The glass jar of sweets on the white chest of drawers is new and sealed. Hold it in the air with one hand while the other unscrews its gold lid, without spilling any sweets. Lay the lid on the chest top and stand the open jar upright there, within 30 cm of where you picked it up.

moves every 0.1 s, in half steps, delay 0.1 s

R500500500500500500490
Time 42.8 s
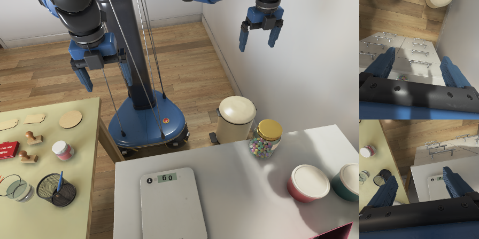C553 R448595352500600500599500517094e404559414 L560611411500600500599500517094e502578461

R505500498499510497500 L498500490496500500500
R514502493495524496500 L497500477487498499500
R525504489493540492500 L495502458478498495500
R535506485492556488500 L493504442470498493500
R543506482491568485500 L493506433464498492500
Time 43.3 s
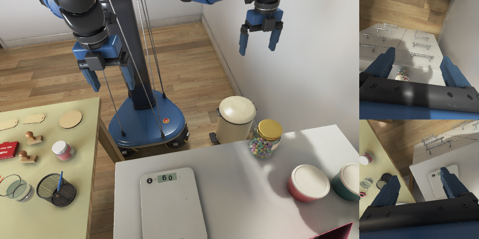C553 R454596349505600495599494488084e405559415 L559612403503599485598500518094e500579462

R547508479492574483500 L494506427461496493500
R547508478494578480500 L493510424459496493500
R547508478497578477500 L493512424458496492500
R549506478498578475500 L491516428458496492500
R548506480500578476500 L493518429458498490500
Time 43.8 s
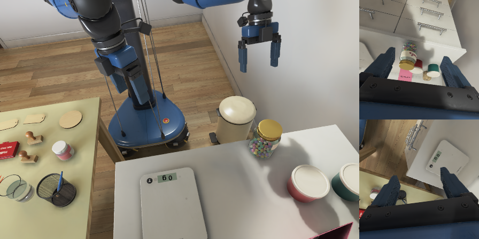C553 R467598343516597483563477426084e409557415 L557615382511586450598500522094e494581466

R548508480503576475500 L492524430458498490500
R547508479505576474500 L493528433458498490500
R547506478508576473500 L493538438458498490500
R548508480510576474500 L494546440457498489500
R543506482511570476500 L495552452460498491500
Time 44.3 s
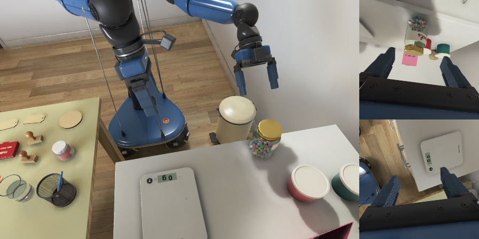C553 R480600338523594475492476403084e414551413 L555624364519559422597500524094e489583468

R536506483512560479500 L496556465468498492500
R533504486510550483500 L498554475475498493500
R526504490508542486500 L498550484481498494500
R519502493507530490500 L501538494486498496500
R508500497504516495500 L500520500
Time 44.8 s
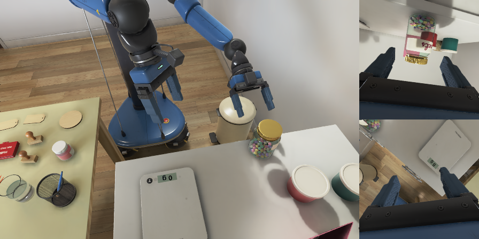C553 R488602334525593472448489415084e420542409 L555638358523540411597500526094e492581464

R502500501501504498500
R499498502
hold
hold
hold
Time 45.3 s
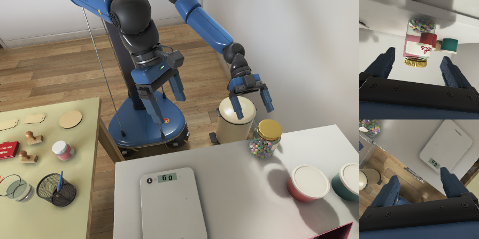C553 R489602334525593472446490416084e420542409 L555638358523539411597500526094e493581464

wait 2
Re500508500 Le497510503
L500498500
Re500514500 Le496516505
Re500516500 Le495518506
Re500518500 Le492522507
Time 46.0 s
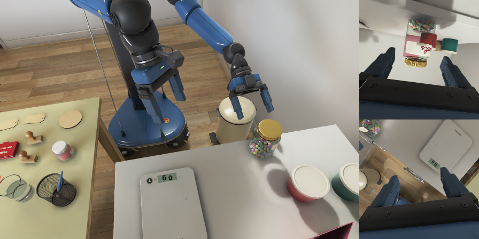C553 R489602334525593472446489416084e420544410 L555638358523539411597500526094e492583465

R500496500e500518500 Le495520506
Re500520500 Le492524507
Re501522498 Le492526507
Re501522498 Le492528507
Re501522498 Le492530507
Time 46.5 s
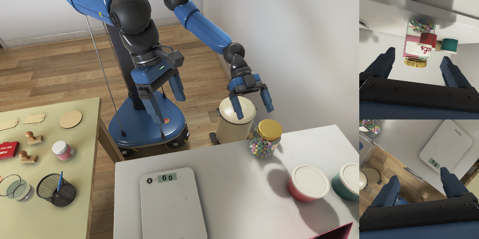C553 R489602334525593472446489416084e420551410 L555638358523539411597500526094e490591467

Re501524498 Le495532506
Re502526496 L500498500e495534506
Re502526496 Le495536506
R500498500e503528497 Le495538506
Re503528497 Le495538506
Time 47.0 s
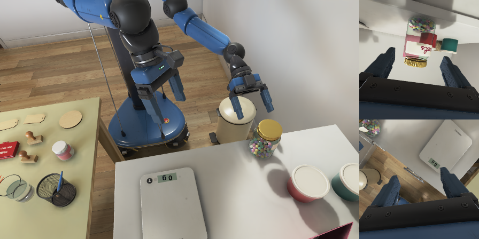C553 R489602334525593472446489416084e420558409 L555638358523539411597500526094e488601469

Re504528495 Le496540505
Re504528495 Le497540503
Re504528495 Le497540503
Re504526495 Le497540501
Re505526494 Le499540502
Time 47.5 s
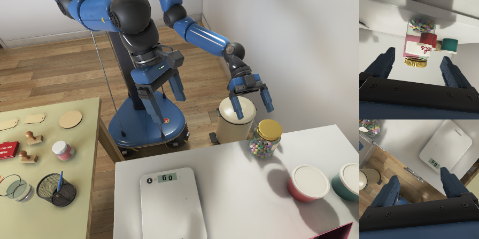C553 R489602334525593472446489416084e421566408 L555638358523539411597500526094e488612469

Re505526494 Le500540500
Re505524494 Le500540500
Re505524494 Le501540498
Re505524494 Le501540498
Re505522494 Le502540496
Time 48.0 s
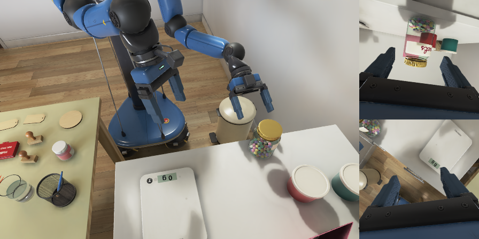C553 R489601334525593472446489416084e422572407 L555638358523539411597500526094e488621469

Re505520494 Le504538495
Re505520494 L500498500e504538495
Re505520494 Le504538495
Re505518494 Le505538494
Re505518494 Le505538494
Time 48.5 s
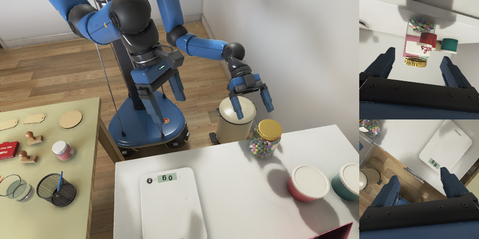C553 R489602334525593472446489416084e424579405 L555638358523539411597500526094e489633468

Re505518494 Le506538492
Re505518494 Le508538493
Re505516494 Le509538491
Re505516494 Le509538491
Re505514494 Le509538489
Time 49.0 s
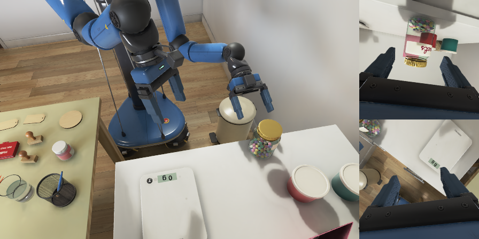C553 R489602334525593472446489416084e426584403 L555638358523539411597500525094e491644466

Re505514494 Le509536489
Re505514494 Le510536487
Re505512494 Le510536487
Re504512495 Le510534487
Re504510495 L500500500e513532486
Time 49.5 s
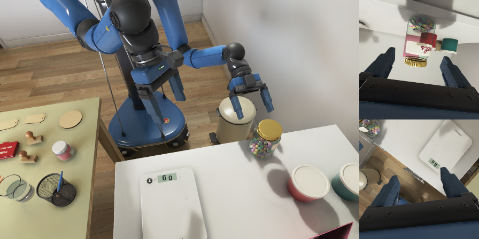C553 R489602334525593472446490416084e427588401 L555638358523539411597500525094e494654462

Re504510495 Le513532486
Re504510495 Le513532486
R500500500e504508495 Le514532484
Re503508497 Le514532484
Re502508496 Le515530482
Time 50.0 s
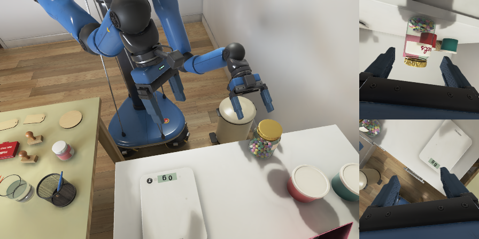C553 R489602334525593472446489416084e428590400 L555638358523539411597500525094e497661459

Re502506496 Le515530482
Re501504498 Le513526486
Re501502498 Le510520487
Re501502498 Le509518489
Re500504500 Le509518489
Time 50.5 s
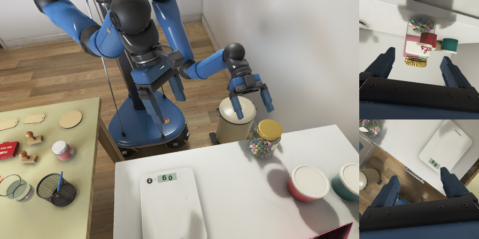C553 R489602334525593472446490416084e429591400 L555638358523539411597500525094e501669454

Re500502500 L500500500e509516491
Re500502500 Le506512492
Re500502500 Le505510494
R499502502e500502500 Le505510494
L499502502
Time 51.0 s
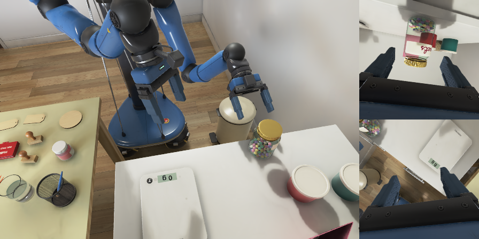C553 R489602334525593472446489416084e429591400 L555638358523539411597500525094e504672452

R500500500e500500500 Le503508497
hold
hold
hold
hold
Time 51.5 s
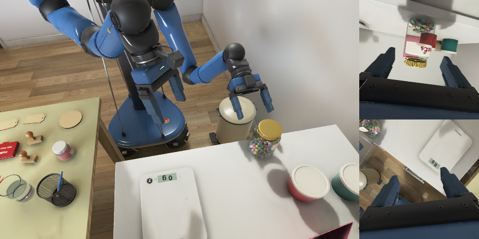C553 R489602334525593472446489416084e429591400 L555638358523539411597500525094e504673451

hold
L504514482495500498500
L509528460490500498500
L514538440486500496500
L516540430485500495500
L517534433488500497500
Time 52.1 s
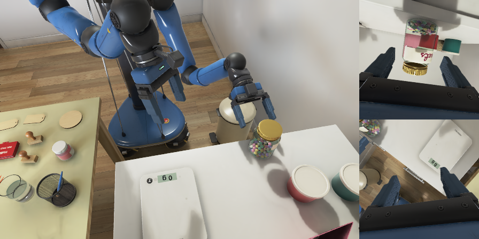C553 R489602334525593472446489416084e429591400 L557645348524531408597500525094e502674451

L515522443492498499500
L512512455
L508504468498500499500
L503500484
hold
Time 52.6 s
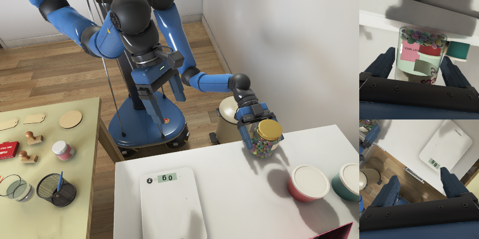C553 R489602334525593472446489416084e429591400 L561649335525526407597500526094e503671446

hold
hold
hold
L500500500500500500472
hold
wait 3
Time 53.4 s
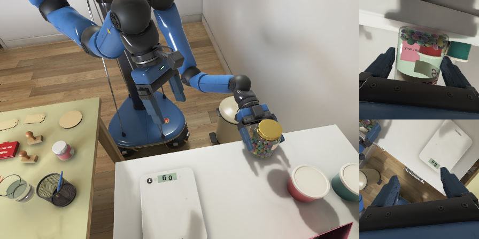C553 R489602334525593472446489416084e429591400 L561649335525526407597500526090e503671446

hold
L499498502
L499488502
L500476500
L500456500498500499500
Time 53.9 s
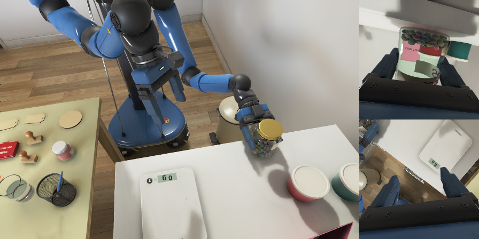C553 R489602334525593472446489416084e429591400 L561647335525526407597500526080e504670445

L499444502
L499448502
L499462502
L500480500
hold
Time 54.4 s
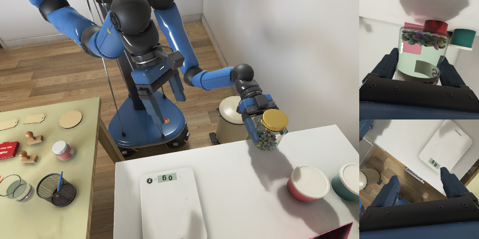C553 R489602334525593472446489416084e429591400 L561637335525526407597500526080e506667442

hold
hold
R497500503 L481494498496500498500
L461492493495498496500
R497502501 L441488491492498494500
R497504501 L427486487490498493500
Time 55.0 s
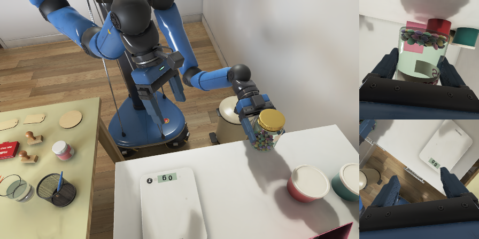C553 R489602334525593472446489416084e429592400 L556636334526523406596499527080e502669443

R500508500 L419486485489498491500
R503508499 L413484485487498490500
R503508499 L408486485487498490500
R501508498 L408488485487496490500
R501510498 L409488483487496490500
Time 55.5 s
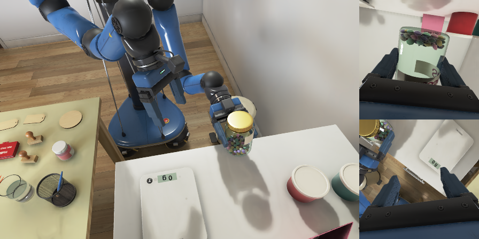C553 R489605334525593472446489416084e429594400 L532633329530510405595493529080e489675445

R501510498 L409488483487498490500
R503508499 L408492485487498490500
R503508499 L413492485487496490500
R503508499 L421492486489496491500
R502508496 L431494488491498491500
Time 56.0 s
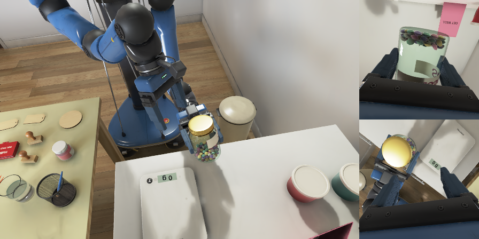C553 R490607333525593472446489416084e429595400 L508631324534496406593488534080e478677446

R501508498 L447496491494498495500
R503508499 L463496494495498496500
R507520494 L481496498
R509530491
R508532493
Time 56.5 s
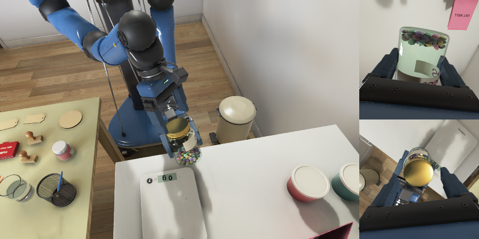C553 R491612332525593472446490416084e429596400 L497630323535490407592486536080e474677446

R507524494
R503512497
L499496502
hold
hold
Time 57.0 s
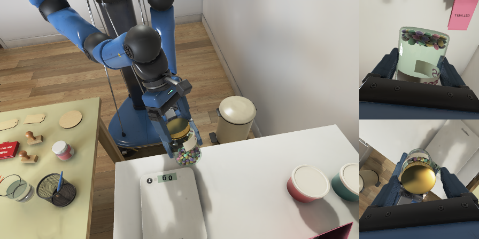C553 R492616330525593472446490416084e429597400 L497630323535490407592486536080e475677446

hold
hold
hold
R499498502 L499496502
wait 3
R500500504500500500470
hold
R500500504
hold
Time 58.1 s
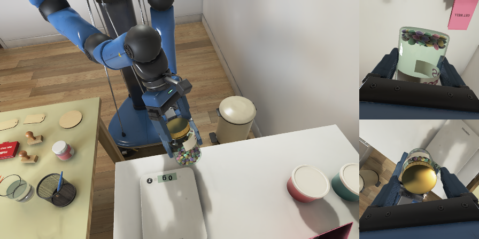C553 R492616331525593472446490416084e429598400 L497630323535490407592486536080e474677446

hold
R500498500500496500500
R500498500496484505500
R499498502491470509500
R499500502486448516500
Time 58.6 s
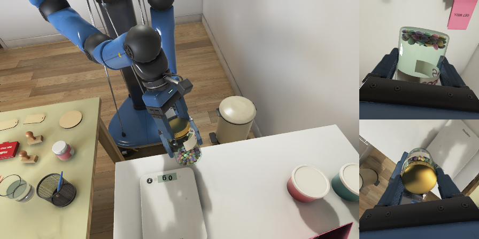C553 R492616331525593472451488414067e429597400 L497630323536490407592486537080e474677446

R499500502481428522500
R499500502477412527500
R499500502473402530500 L500498500
R499500502473398530500 L500498500
R499498502473400530500
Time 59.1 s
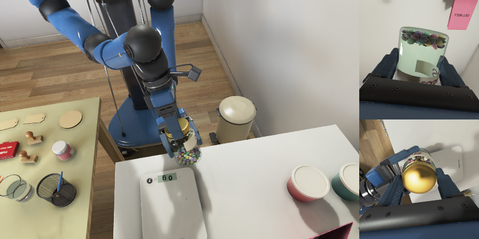C553 R492616331525593472529466411067e429598400 L497630323535490407592486536079e475677446

R499498502473400530500
R499498502473400530500 L500498500
R499498502473400530500
R499498502473398530500
R500498500473400530500
